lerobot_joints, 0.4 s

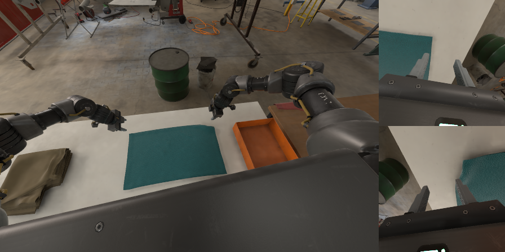R joints 77 35 -111 87 -47 -19 52, 588 -266 112, 28 7 -96, -96 8 -28, 59. L joints 71 39 -97 80 -51 -17 32, 614 293 119, 30 -11 -95, 95 -6 31, 56. Torso joints 916. Base. Head -12 58. Camera 118 -14 778, 52 -11 -85, -21 -98 0
{"right_j1.pos": 77.4, "right_j2.pos": 35.0, "right_j3.pos": -110.6, "right_j4.pos": 86.5, "right_j5.pos": -47.4, "right_j6.pos": -18.7, "right_j7.pos": 51.9, "right_grip.pos": 54, "left_j1.pos": 71.3, "left_j2.pos": 38.5, "left_j3.pos": -97.1, "left_j4.pos": 80.1, "left_j5.pos": -50.6, "left_j6.pos": -16.9, "left_j7.pos": 31.7, "left_grip.pos": 51, "t1.pos": 916.2, "forward.pos": 0.0, "left.pos": 0.0, "turn_left.pos": 0.0, "pan.pos": -12.0, "tilt.pos": 57.9}

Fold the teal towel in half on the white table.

{"right_j1.pos": 74.3, "right_j2.pos": 29.0, "right_j3.pos": -111.1, "right_j4.pos": 72.4, "right_j5.pos": -54.4, "right_j6.pos": -1.0, "right_j7.pos": 47.9, "right_grip.pos": 45, "left_j1.pos": 70.1, "left_j2.pos": 25.3, "left_j3.pos": -100.3, "left_j4.pos": 52.5, "left_j5.pos": -59.4, "left_j6.pos": 1.1, "left_j7.pos": 24.2, "left_grip.pos": 48, "t1.pos": 916.2, "forward.pos": 0.0, "left.pos": 0.0, "turn_left.pos": 0.0, "pan.pos": -11.9, "tilt.pos": 57.9}
